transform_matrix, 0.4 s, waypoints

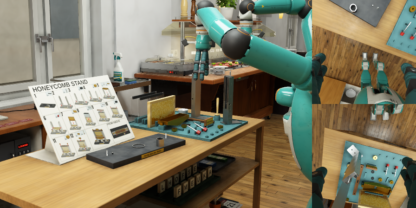R 345 -266 324, 1 0 -100, 0 100 0, 126, tips 0 -75 146, 12 74 147, -12 74 147. L 460 137 300, 1 0 -100, 0 -100 0, 126, tips 0 75 145, 12 -74 147, -12 -74 147. Base. Camera 171 1622 480, 30 -94 -19, -95 -30 0
right matrix: -1.000 0.000 0.009 0.345 0.000 1.000 -0.001 -0.266 -0.009 -0.001 -1.000 0.324; gripper: 0.126; thumb: 0.000 -0.075 0.146; index: 0.012 0.074 0.147; middle: -0.012 0.074 0.147
left matrix: 1.000 0.001 0.012 0.460 0.001 -1.000 0.002 0.137 0.012 -0.002 -1.000 0.300; gripper: 0.126; thumb: 0.000 0.075 0.145; index: 0.012 -0.074 0.147; middle: -0.012 -0.074 0.147
base: 0.000 0.000 0.000

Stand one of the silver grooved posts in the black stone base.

right matrix: -0.973 -0.021 0.228 0.332 0.075 0.913 0.401 -0.369 -0.217 0.408 -0.887 0.388
left matrix: 1.000 0.001 0.004 0.462 0.001 -1.000 -0.001 0.138 0.004 0.001 -1.000 0.294
